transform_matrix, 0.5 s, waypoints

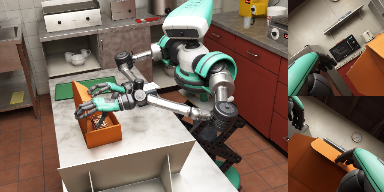R 594 48 160, 87 11 -49, 48 6 87, 96, tips 15 -12 123, 21 95 127, 4 106 125, -13 107 122, -28 101 104. L 692 249 205, 66 -17 -73, -72 11 -68, 84, tips 15 2 124, 21 -97 126, 4 -96 126, -12 -97 122, -27 -94 107. Base. Camera 875 1300 842, -33 -82 -47, -91 40 -6
right matrix: -0.123 0.482 0.868 0.594 0.992 0.061 0.107 0.048 -0.001 0.874 -0.486 0.160; gripper: 0.096; thumb: 0.015 -0.012 0.123; index: 0.021 0.095 0.127; middle: 0.004 0.106 0.125; ring: -0.013 0.107 0.122; little: -0.028 0.101 0.104
left matrix: -0.197 -0.720 0.665 0.692 -0.979 0.109 -0.173 0.249 0.052 -0.685 -0.727 0.205; gripper: 0.084; thumb: 0.015 0.002 0.124; index: 0.021 -0.097 0.126; middle: 0.004 -0.096 0.126; ring: -0.012 -0.097 0.122; little: -0.027 -0.094 0.107
base: 0.000 0.000 0.000

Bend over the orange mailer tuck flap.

right matrix: -0.098 0.595 0.798 0.571 0.995 0.047 0.087 0.023 0.014 0.803 -0.596 0.217; gripper: 0.088; thumb: 0.015 -0.003 0.124; index: 0.021 0.100 0.126; middle: 0.004 0.101 0.125; ring: -0.013 0.097 0.122; little: -0.028 0.097 0.106
left matrix: -0.151 -0.664 0.732 0.715 -0.985 0.043 -0.165 0.255 0.078 -0.746 -0.661 0.204; gripper: 0.083; thumb: 0.015 0.003 0.124; index: 0.021 -0.096 0.126; ring: -0.013 -0.096 0.122; little: -0.028 -0.097 0.106
